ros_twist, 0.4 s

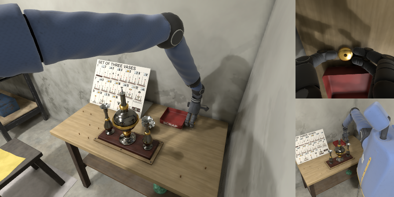R 143 -1135 723, -1 3 -100, -35 94 3, 42, tips 0 -33 159, 15 31 160, -15 32 161. Base. Camera -375 -378 1493, 67 -50 -54, -61 -79 -2

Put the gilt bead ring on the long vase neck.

twist: {linear: {x: -0.001, y: 0.000, z: -0.004}, angular: {x: 0.00, y: 0.00, z: 0.00}}
gripper: {position: 0.030}
thumb: {thumb_x: 0.000, thumb_y: 0.016, thumb_z: 0.000}
index: {index_x: 0.000, index_y: -0.013, index_z: 0.000}
middle: {middle_x: 0.000, middle_y: -0.015, middle_z: 0.000}
cmd_vel: {linear: {x: 0.000, y: 0.000}, angular: {z: 0.000}}
